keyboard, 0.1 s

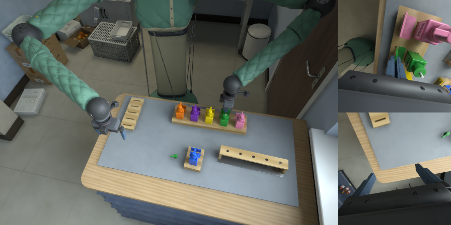R -312 929 526, 0 100 0, 97 0 -23, 110. L 258 1071 745, 0 100 0, -22 0 -98, 4. Base. Camera 1159, -4 82 57, 100 5 0

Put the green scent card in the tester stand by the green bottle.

L> f1 x4
